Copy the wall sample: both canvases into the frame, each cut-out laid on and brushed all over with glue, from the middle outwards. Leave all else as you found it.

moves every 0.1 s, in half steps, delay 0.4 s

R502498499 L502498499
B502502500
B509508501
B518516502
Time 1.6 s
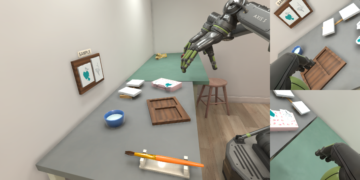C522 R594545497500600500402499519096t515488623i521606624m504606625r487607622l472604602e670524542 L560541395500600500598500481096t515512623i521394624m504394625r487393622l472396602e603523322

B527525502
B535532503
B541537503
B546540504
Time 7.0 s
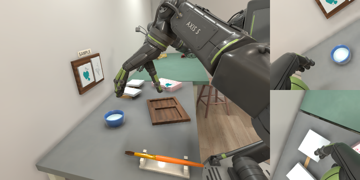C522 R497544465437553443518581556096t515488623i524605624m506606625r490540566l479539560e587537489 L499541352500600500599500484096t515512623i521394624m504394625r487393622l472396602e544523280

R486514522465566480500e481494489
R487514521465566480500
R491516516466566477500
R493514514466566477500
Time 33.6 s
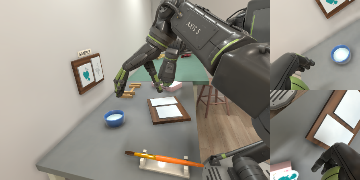C522 R533564432491561579474575439010t515528624i515562625m506544574r490540565l479539559e568529477 L498541352500600500599500484096t515512623i521394624m504394625r487393622l472396602e544523280

R503498501
hold
R502500499
R502506499
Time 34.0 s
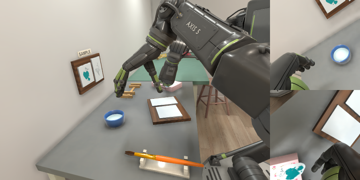C522 R534565436492551586470581449008t515530624i515563625m506543575r490540566l479539560e567526477 L498541352500600500599500484096t515512623i521394624m504394625r487393622l472396602e544523280

R501514497
R499526496
R499536496498498501500
R503534501
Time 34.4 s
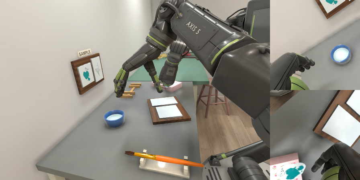C522 R534565436492550586470581450008t515530624i515563625m506544575r490540566l479539560e567526476 L499541352500600500599500484096t515512623i521394624m504394625r487393622l472396602e544523280

R506526508
R507514514
R507506517
R507502517
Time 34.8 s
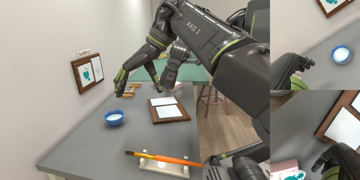C522 R534571435491551586470581449008t515530624i515563625m506544575r490540566l479539560e568529476 L498541352500600500599500484096t515512623i521394624m504394625r487393622l472396602e544523280

R507500514
R506498513
hold
R502498503
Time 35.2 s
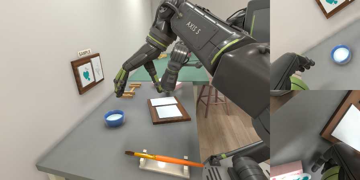C522 R535574438491551586470581449008t515530624i515563625m506544575r490540566l479539560e570531478 L499541352500600500599500484096t515512623i521394624m504394625r487393622l472396602e544523280

hold
hold
hold
Rt500504500i500496500
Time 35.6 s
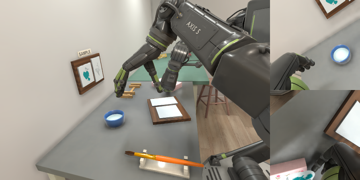C522 R536574440491551586470581449008t515530624i515563625m506544575r490540566l479539560e572530480 L499541352500600500599500484096t515512623i521394624m504394625r487393622l472396602e544523280

R500500500
hold
Rt500503500i501496500
Rt500503500i501496500
Rt499503500i500496500
R503494501t499503500i500496500
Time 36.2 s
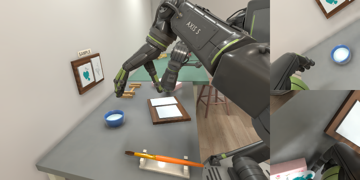C522 R536575441491551586470581449003t515533624i516560625m506544575r490540566l479539560e572530480 L499541352500600500599500484096t515512623i521394624m504394625r487393622l472396602e544523280

R503488501t500504500i500496500
R501476502499502503500i500496500
R501464502496502505500t500504500
R501448502493502507500t500504500i501495499
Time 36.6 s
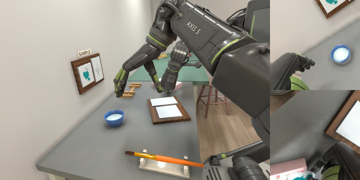C522 R536575440491551586470581449000t515536624i516555625m506544575r490540566l479539560e572530480 L499541352500600500599500484096t515512623i521394624m504394625r487393622l472396602e544523280

R502440499491500511500t500505500i501494498
R501438494491496511500t500506499e501466516
R499446491491488511500t500505499i500497499e504468517
R493460478491474511500i501496499m500500498r500500499l500500499e504482509
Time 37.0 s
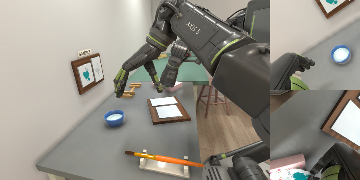C522 R536569441490552585468579448000t515539625i516553626m506544575r490540566l479539560e572529481 L498541352500600500599500484096t515512623i521394624m504394625r487393622l472396602e544523280

R491476465493458507500r500500498l500500498
R487490456494444506500m500500498
R484500451496436505500i501495498m500500498r500501498
R484506448496432505500l501500499
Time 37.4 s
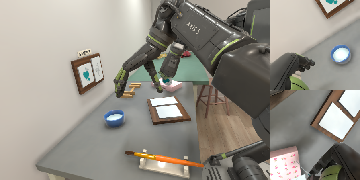C522 R535557439480557580465572440000t514540625i516553626m506544575r490540566l479539560e573522484 L499541352500600500599500484096t515512623i521394624m504394625r487393622l472396602e544523280

R483506449495432503500
R483506449496432505500i500495499e512498511
R481506450496430505500
R479504451496430505500
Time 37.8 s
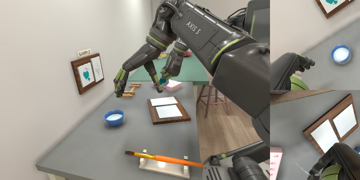C522 R530556428447558562491569428000t515540625i517553626m506544572r490541564l478539558e574522485 L499541352500600500599500484096t515512623i521394624m504394625r487393622l472396602e544523280

R477506451496430505500
R475506452496430505500
R475506452496430505500
R474504450496430505500
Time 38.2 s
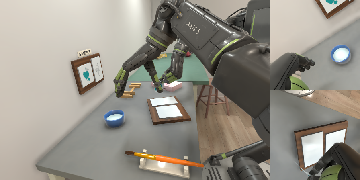C522 R525558416422557526526567431000t514539625i516552626m506544571r490541564l479539558e576522487 L499541352500600500599500484096t515512623i521394624m504394625r487393622l472396602e544523280

R474506450496430505500
R471506450496430505500
R471504450496432505500
R473502456497438507500
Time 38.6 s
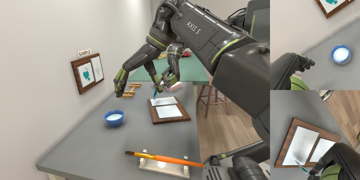C522 R519559404418555483555567450000t514539625i516552626m506544571r490541564l479539558e576523487 L499541352500600500599500484096t515512623i521394624m504394625r487393622l472396602e544523280

R477504462499448506500
R484502472498462504500
R492500481499476503500
R497498492499488503500
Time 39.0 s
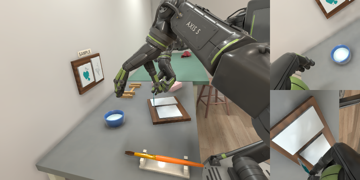C522 R513560391435552444571568481000t514539625i516552626m506544571r490541564l479539558e571524481 L498541352500600500599500484096t515512623i521394624m504394625r487393622l472396602e544523280

hold
R501498502500500500500
hold
hold
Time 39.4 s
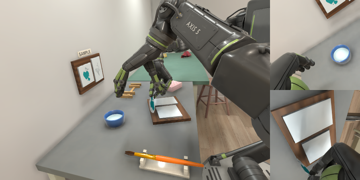C522 R511561385450550429572569498000t514539625i516552626m506544571r490541564l479539558e565525474 L498541352500600500599500484096t515512623i521394624m504394625r487393622l472396602e544523280

R507500500
R514502500
R527506501
R539508500
R543510500
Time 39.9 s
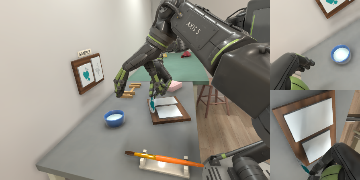C522 R511561385451550429572569498000t514539625i516552626m506544571r490541564l479539558e565525474 L498541352500600500599500484096t515512623i521394624m504394625r487393622l472396602e544523280

R542512501e514500517
R539516500502500499500
R537518502503498501500
R534522501504498499500
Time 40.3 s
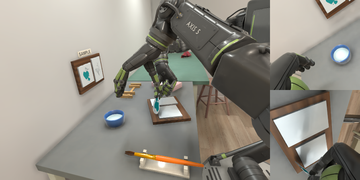C522 R517563385450550429572569498000t514539625i516552626m506544571r490541564l479539558e567526476 L499541352500600500599500484096t515512623i521394624m504394625r487393622l472396602e544523280

R527522501507496500500
R522520500508496502500
R522520500511496502500
R519518499511494502500
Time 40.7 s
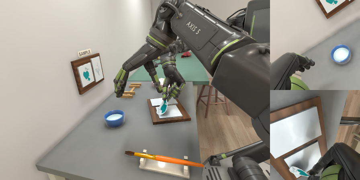C522 R525567385451551429572570500000t514539625i516552626m506544571r490541564l479539558e570527479 L499541352500600500599500484096t515512623i521394624m504394625r487393622l472396602e544523280

R516516499511494502500
R513512501508496502500
R508506502507498503500
hold
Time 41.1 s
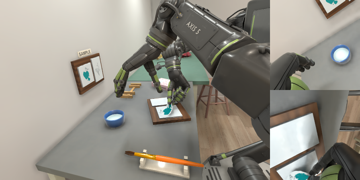C522 R529572386452555432571570507000t514539625i516552626m506544571r490541564l479539558e570528479 L498541352500600500599500484096t515512623i521394624m504394625r487393622l472396602e544523280

R502500499
hold
hold
R503498501500502500500
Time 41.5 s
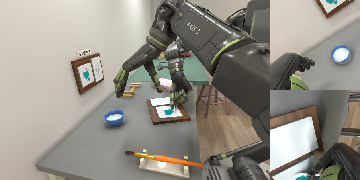C522 R531575386453558434570571513000t514539625i516552626m506544571r490541564l479539558e569528478 L499541352500600500599500484096t515512623i521394624m504394625r487393622l472396602e544523280

R506498501500506500500
R507498500500510500500
R507498500498514501500
R506498501498512501500
